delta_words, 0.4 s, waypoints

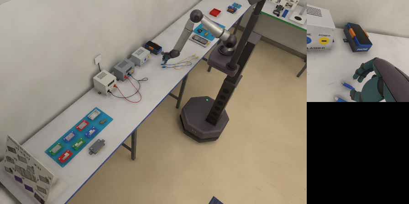R 230 1568 1699, -17 99 -3, -17 0 99, 24, tips 15 27 124, 23 66 126, 6 66 125, -10 40 66, -21 39 60. Base. Camera 1612, 6 79 61, 100 -8 0

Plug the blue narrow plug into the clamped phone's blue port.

R left 9 down 28 near 2 tipaway 0 open 1t500500500i500500500m500500500r500500499l500500500 B500500500
